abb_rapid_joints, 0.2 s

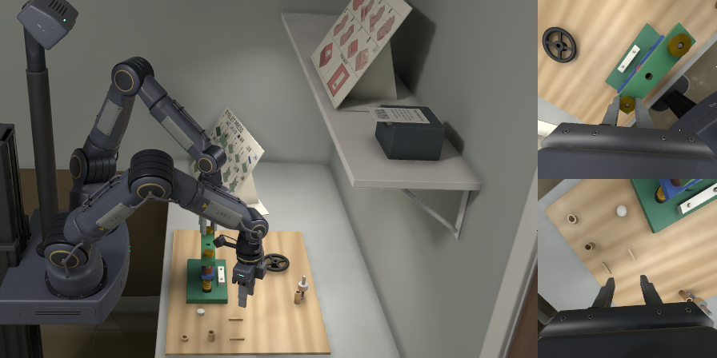R joints 5 38 8 93 -32 54 46, 507 -218 111, 0 0 -100, 41 91 0, 45. L joints -51 37 -29 104 -1 52 150, 409 31 163, 0 0 -100, -84 -54 0, 26. Torso joints 521. Base. Camera 354 -1588 1190, 12 88 -47, 99 -9 8
T_ROB_R: MoveAbsJ [5.0,37.9,8.3,92.8,-31.5,54.3,45.7], vmax, fine, tool0;
T_ROB_R: g_MoveTo 45.1;
T_ROB_L: MoveAbsJ [-51.2,37.2,-28.7,103.6,-1.2,51.9,149.8], vmax, fine, tool0;
T_ROB_L: g_MoveTo 26.1;
Set_torso [521.1];
Set_base [0.0,0.0,0.0];

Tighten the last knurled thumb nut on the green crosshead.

T_ROB_L: MoveAbsJ [-46.0,35.7,-21.5,103.7,-6.8,52.1,126.1], vmax, fine, tool0;
T_ROB_L: g_MoveTo 0.0;
Set_base [-0.1,-0.1,0.0];
